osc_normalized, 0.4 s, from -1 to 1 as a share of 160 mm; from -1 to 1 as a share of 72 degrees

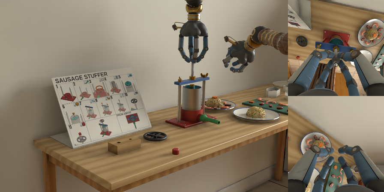R 582 -500 248, 70 -37 -61, -41 -91 8, 28, tips 0 -24 179, 24 0 179, 0 24 179, -23 0 179. L 625 -202 305, -1 0 -100, 71 -71 -1, 21, tips 0 20 178, 21 0 178, 0 -20 179, -19 0 178. Base. Camera -421 1427 591, 62 -75 -24, -77 -64 0

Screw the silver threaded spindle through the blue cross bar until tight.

[0.000, 0.000, 0.000, 0.000, 0.000, 0.000, 0.72, 0.000, 0.000, 0.000, 0.000, 0.000, 0.000, 0.000, 0.000, 0.000, 0.000, 0.000, 0.000, 0.000, 0.000, 0.000, 0.000, 0.000, 0.000, 0.69, 0.000, 0.173, 0.079, 0.227, -0.007, 0.117, -0.014, -0.241, 0.142, -0.229, 0.000, 0.130, 0.000, 0.000, 0.000]
